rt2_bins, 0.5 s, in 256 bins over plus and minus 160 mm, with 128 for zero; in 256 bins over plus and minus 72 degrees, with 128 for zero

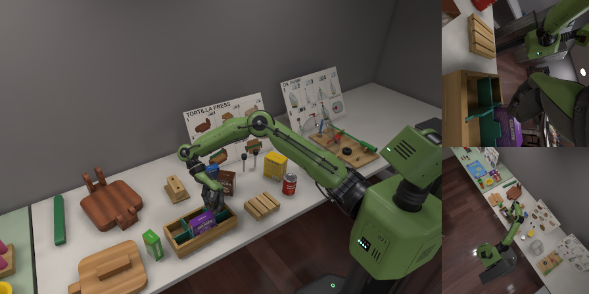R 447 -405 858, 38 46 -80, -71 70 7, 6, tips 23 39 122, 22 51 122, -1 69 128, -10 43 56. Base. Camera 710 271 1668, -34 -73 -59, -90 44 -3

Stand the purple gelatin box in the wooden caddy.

0 128 128 110 127 127 128 255 128 128 128 128 128 128 128 128 128 128 128 128 128 128 128
